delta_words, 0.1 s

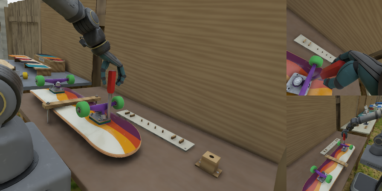R -100 142 615, -1 100 -1, 87 2 49, 38, tips 13 14 104, 18 65 105, 4 65 106. Base. Camera 377, 4 28 96, 99 -14 0

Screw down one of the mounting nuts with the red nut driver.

R right 1 away 1 tipaway 1 ccw 29 tipright 1 open 1t500499500i500500500m500500500 B500500500
